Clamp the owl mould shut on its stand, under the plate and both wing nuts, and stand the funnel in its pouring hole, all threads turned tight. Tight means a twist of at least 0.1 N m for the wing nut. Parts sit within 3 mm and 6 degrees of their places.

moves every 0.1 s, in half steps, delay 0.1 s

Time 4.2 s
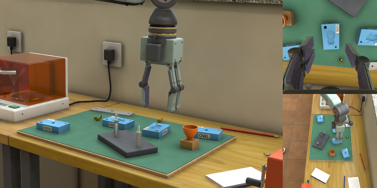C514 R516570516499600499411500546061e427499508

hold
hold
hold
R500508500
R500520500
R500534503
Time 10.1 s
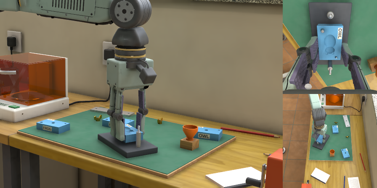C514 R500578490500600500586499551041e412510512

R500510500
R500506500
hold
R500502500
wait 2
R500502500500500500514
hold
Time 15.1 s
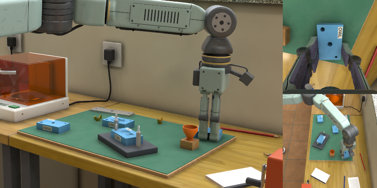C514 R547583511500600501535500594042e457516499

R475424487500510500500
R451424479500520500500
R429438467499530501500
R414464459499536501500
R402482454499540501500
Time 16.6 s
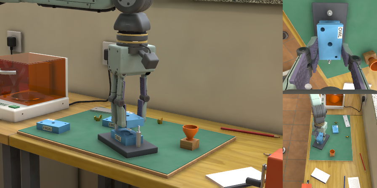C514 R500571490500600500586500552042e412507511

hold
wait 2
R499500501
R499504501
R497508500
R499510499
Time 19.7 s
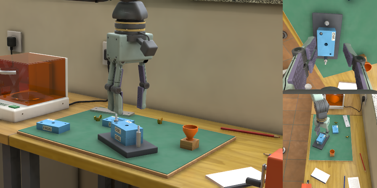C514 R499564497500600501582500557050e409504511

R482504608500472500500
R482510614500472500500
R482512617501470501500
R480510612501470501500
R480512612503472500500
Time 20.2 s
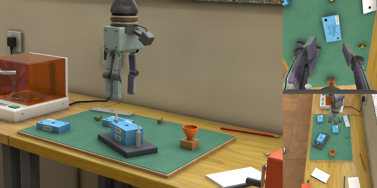C514 R494564527500600499564501577050e405505511

R483516607501472499500
R485520603501474499500
R488526579503480500500
R493530552503488500500
R499526525503494500500
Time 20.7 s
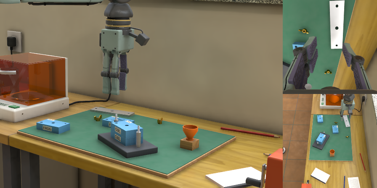C514 R489569554500600499544501590050e410509512

R501518510
R501508501
hold
hold
hold
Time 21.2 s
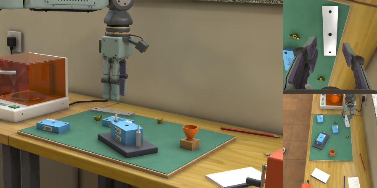C514 R489573557500600500542500591050e411512512

R500512500
R501526499
R503540500499498499500
R503544500
R500536500
R500522500501500499478
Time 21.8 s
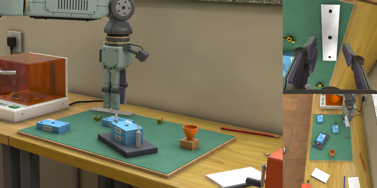C514 R489581557500600500541500591050e411515513

R500512500
hold
R500502500
hold
hold
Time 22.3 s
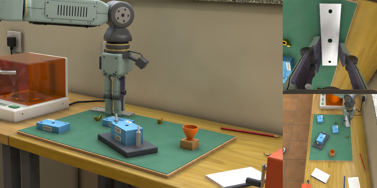C514 R489584557501600500541500591033e411517513

R499486499500502500491
R500470492
R506448473500506500500
R508434452499512501500
R512438424500520500500
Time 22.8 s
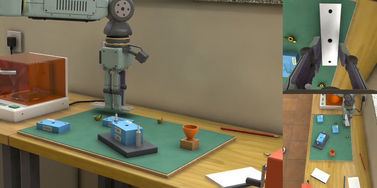C514 R490578555501600500543500590033e410514512

R516456405500524500500e482482498
R518470395499526501500e487488498
R518478395499528501500e494484497
R520480391499528501500
R518478392499528501500
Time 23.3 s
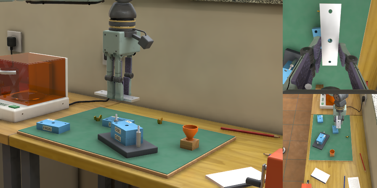C514 R494567530500600501562499579033e405507511

R518480392497528500500
R519480393497528500500
R520486391499528501500
R519498399500524500500
R515516421499518499500
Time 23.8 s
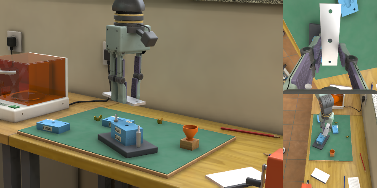C514 R498562502500600501580500560033e409503511

R508530449497512500500
R504530475499508501500
R503520492
R501510499
hold
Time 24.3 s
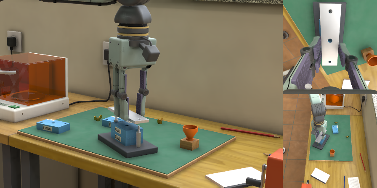C514 R501567489500600500586500552033e413505511

R499500501
hold
hold
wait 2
R499500499
R499504499
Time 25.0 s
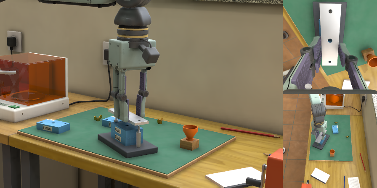C514 R500568489500600500586500552033e413505511

R499508499
R500510500
R500508500
R500508500
R500510500
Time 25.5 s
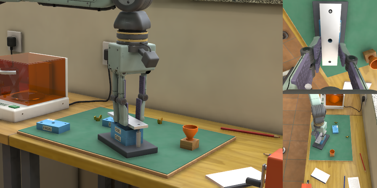C514 R500570489500600500586500552033e413506511

R500510500
R500510500
R500508500
hold
hold
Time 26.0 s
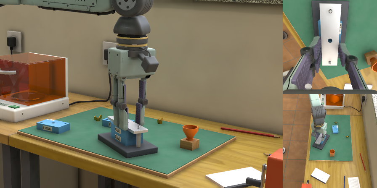C514 R500572489500600500586500552033e413507512

R500500500
hold
hold
hold
R500500500500500500514
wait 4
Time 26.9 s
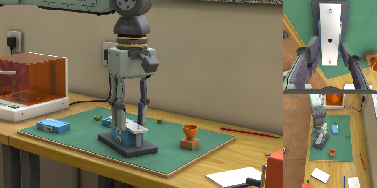C514 R500572489500600500586500552046e413507512

hold
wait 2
R498486504
R494472511500498500496
R484462536500490500500
R473462565500484500500
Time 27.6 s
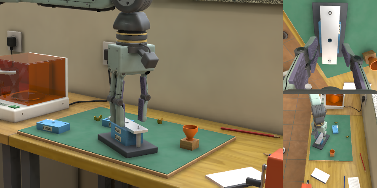C514 R500569490500600500585500552046e412506511

R462476592500478500500
R455490605500476500500
R453500612500474500500
R452504614500474500500
R452510611500474500500
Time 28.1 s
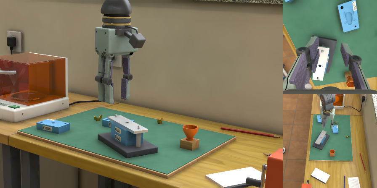C514 R490564514500600500573500568043e399505510

R454520604501476501500
R467534576501482501500
R479542549503488500500
R492536524503494500500
R497522508
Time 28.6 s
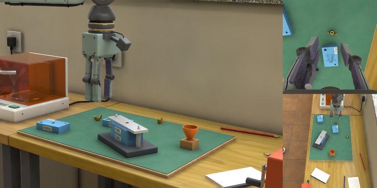C514 R480571537500600500559500580043e394509510

R500510500
hold
hold
R501512499
R503526500500498500500
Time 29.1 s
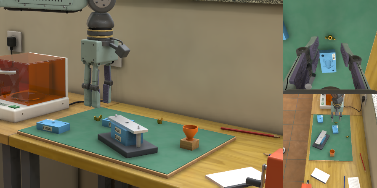C514 R480574538500600500559500581043e393510510

R503540500
R501544501500498500500
R500536500
R500522500500500500477
R500510500
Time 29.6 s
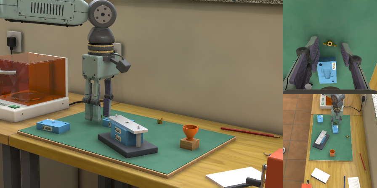C514 R480583538500600500557500582043e394515511

R500504500
hold
hold
hold
R501486499
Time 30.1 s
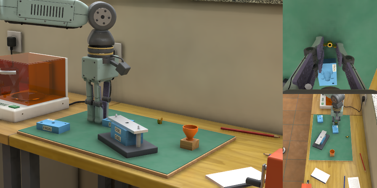C514 R480584538500600500558500582024e394515511

R503466492499498499494
R510442472500494500500
R519428450500490500500
R531432426499486501500
R536446408499482501500
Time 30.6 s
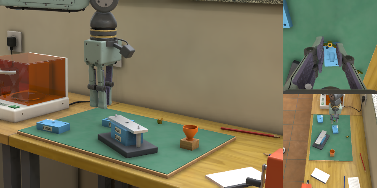C514 R483571530500600500553499585024e394509510

R540458399499480501500
R539468400499480499500
R533486414499484499500
R526502433497488500500
R518512460497492500500
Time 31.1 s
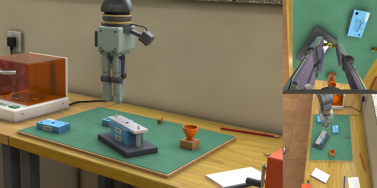C514 R492563506500600500538500592024e401501510

R506514483
R500510497
R500504500500500500500
hold
hold
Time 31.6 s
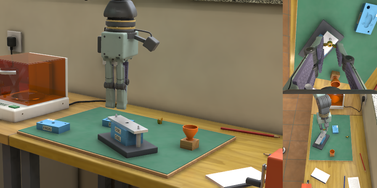C514 R494565502500600499536501593024e404501510

hold
R500504500
R501508501
R500510503
R499510501
R497510500503500500500
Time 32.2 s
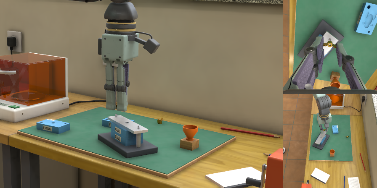C514 R494566502500600499536500593024e404502510

R500510500
R500510500
R500510500
R500510500
R500510500
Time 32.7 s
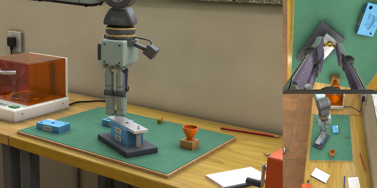C514 R494569502500600501536499593024e404503510

hold
hold
R499504499500548500500
R497504497500596500500
R494504497499618501500
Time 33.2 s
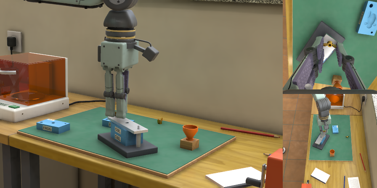C514 R494570502500600501547499588024e404504511

R494504500500620503500
R494504500501620501500
R494504503501622501500
R494504503500620503500
R494504505500618503500
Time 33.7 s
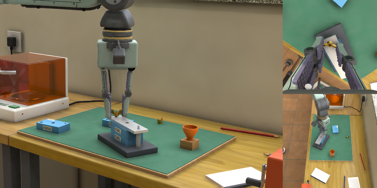C514 R492570501500600501600500499024e402509511

R495504507500620503500
R495504507501618501500
R497504508501622501500e500526503
R498504510501616501510e497522503
R500504508501590501500
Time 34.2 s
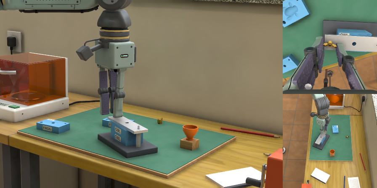C514 R491570502500600500546500411024e401514512

R500504506501556501506
R501502501501530501500
R500498500500502500500
R501500499500460500500
R503500497500420500500
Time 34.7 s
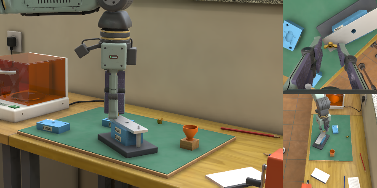C514 R491571503500600500501500400030e401516512

R506500497500402500500
R506500497501398499500
R504500499501400499500
R504500502500402500500
R503500503500422500500
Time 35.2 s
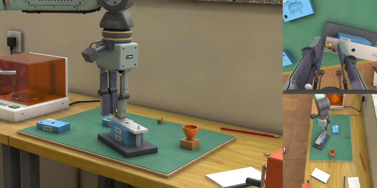C514 R492571502500600501575501434030e402513512

R501500501499450499500
R501500501499474499500
hold
hold
hold
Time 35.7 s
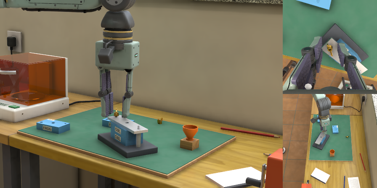C514 R492571503500600500596500471030e402511512

R495492494
R489488488
R482488484
R474492483
R468496489500496500500
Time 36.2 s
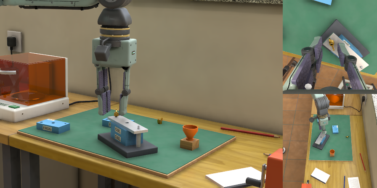C514 R490569501500600500596500471030e400510511

R467500500500490500500
R471500516500488500500
R480500529500488500500
R497500535500488500500
R511502536500488503500
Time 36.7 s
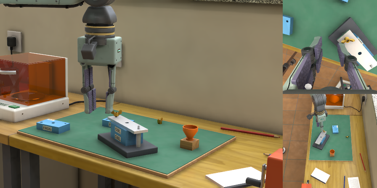C514 R483568502501600500598499478030e392510510

R523500525501488501500
R531500513500488500500
R531500496500488500500
R529500479501488499500
R517500465501488499500
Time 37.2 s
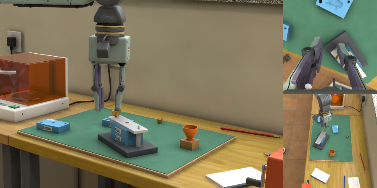C514 R488568508499600500599501489030e398509511

R503500459500490500500
R489500461500490500500
R477500469500488500500
R469500487499488499500
R466500501497488500500e466508496
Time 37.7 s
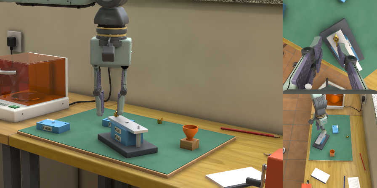C514 R488568498500600501600500500030e399508511

R474500519499488501500
R483502532500488500500
R498502537500488500500
R510500534500488500500
R524500521500488500500
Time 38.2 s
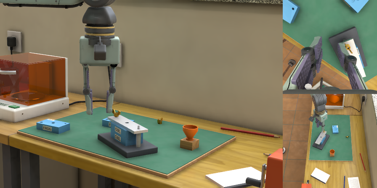C514 R483569504500600500599500511030e393509510

R531500507500488500500
R533500489500488500500
R528500474500490500500
R516500464501490499500
R505500458501488499500
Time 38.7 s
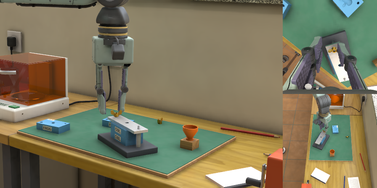C514 R490569504500600500598500522030e400508511

R489500464500488500500
R477500475500488500500
R469500490500488500500
R469500507500488500500
R473500524499488501500
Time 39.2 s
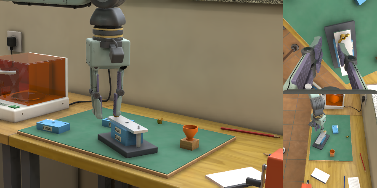C514 R487569496500600501595500532030e398507511

R484500533499488501500
R500500535500488500500
R514500530500490500500
R527500518500490500500
R534500504500488500500
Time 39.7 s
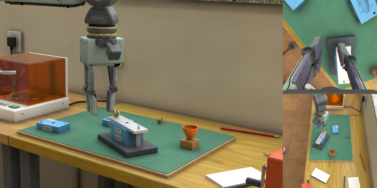C514 R484569504500600500591500542030e394507510

R533500486501488499500
R528500472501488499500
R517500463501488499500
R502502460500488500500
R486502467500488500500
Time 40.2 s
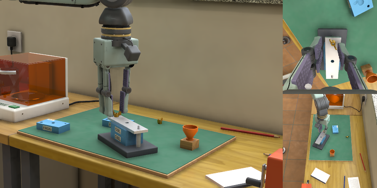C514 R492569500500600501585500552030e402506511

R476500479500488500500
R468500497500490500500
R467500511499490499500
R475500526497488500500
R486500535499488501500
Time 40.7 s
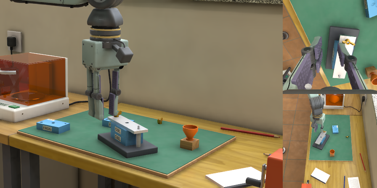C514 R485569496500600501579499561030e396505510

R501500534501488501500
R517500528501488501500
R531500513500488500500
R537500499500488500500
R535500482501488499500
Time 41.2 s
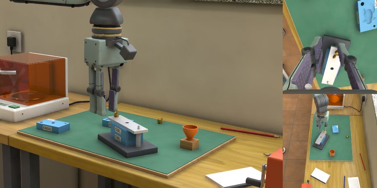C514 R487569503500600500572500570030e397505510

R530500470501488499500
R516500464500488500500
R500500465500488500500
R484500471499490499500
R471500483499490499500
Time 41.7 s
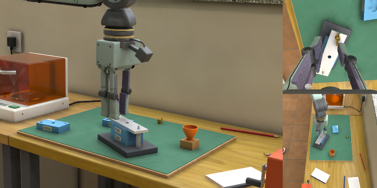C514 R493569496499600501563500577030e404503511

R466500501500488500500
R465500515500488500500
R476500527500488500500
R484500530500488500500
R485502522
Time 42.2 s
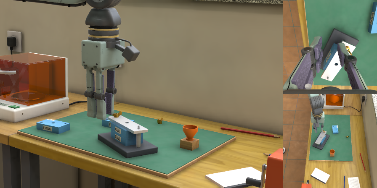C514 R485569497500600501555499583030e395503509

R482502516
R500502527
R526502538
R543506521
R545506497
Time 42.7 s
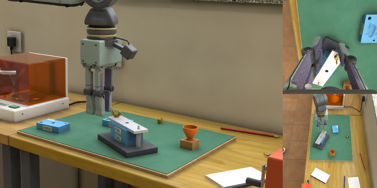C514 R485569504500600500553499585030e395504509

R538506482
R526504481
R513502488
R504500496500500500500
hold
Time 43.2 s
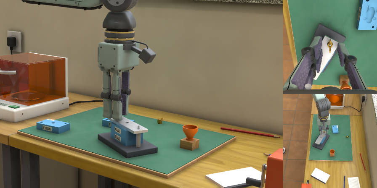C514 R493571502500600501553500585030e404504511

hold
R500502500500500500477
R500502500500506500500
R499502499500542500500
R497500497500580500500
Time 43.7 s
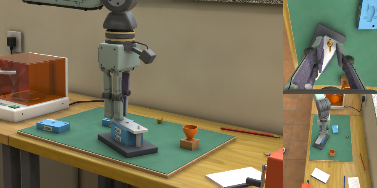C514 R493571502500600500557500582020e404504511

R494500497500598500500
R494500497500602500500
R496500498499600501500e496524504
R496500498500600503500
R496500498501582501500
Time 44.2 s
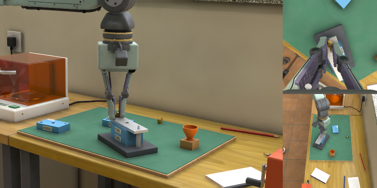C514 R492571501500600500600500507009e403509512

R497500500500568500500
R497500500499558501500
R496500501499554501500
R499500501500542500500
R500500500500494500500
